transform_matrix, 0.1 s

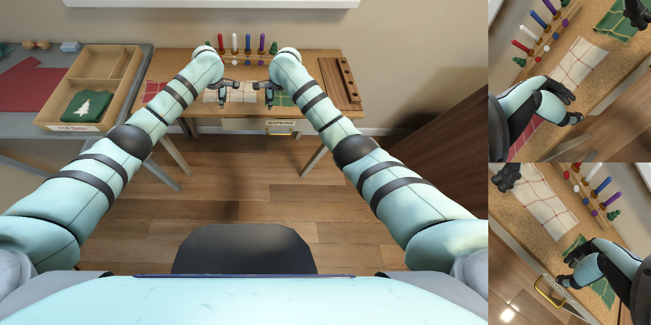R 633 -97 817, -20 0 -98, 98 3 -20, 26, tips 13 20 105, 18 58 106, 3 59 105. L 639 82 817, -21 2 -98, -98 5 21, 26, tips 12 -20 105, 18 -58 106, 3 -59 105. Base. Head 0 55. Camera 144 -4 1314, 43 0 -90, 0 -100 0
right matrix: -0.031 0.978 -0.204 0.633 1.000 0.030 -0.005 -0.097 0.001 -0.204 -0.979 0.817; gripper: 0.026; thumb: 0.013 0.020 0.105; index: 0.018 0.058 0.106; middle: 0.003 0.059 0.105
left matrix: -0.051 -0.977 -0.206 0.639 -0.999 0.049 0.017 0.082 -0.006 0.207 -0.978 0.817; gripper: 0.026; thumb: 0.012 -0.020 0.105; index: 0.018 -0.058 0.106; middle: 0.003 -0.059 0.105
base: 0.000 0.000 0.000
head: 0.001 0.961

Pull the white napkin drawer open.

right matrix: -0.031 0.978 -0.206 0.634 1.000 0.030 -0.009 -0.096 -0.002 -0.206 -0.979 0.816; index: 0.018 0.059 0.106; middle: 0.003 0.059 0.106
left matrix: -0.050 -0.977 -0.208 0.640 -0.999 0.049 0.013 0.083 -0.003 0.208 -0.978 0.816; thumb: 0.013 -0.020 0.105
base: -0.012 -0.021 0.000
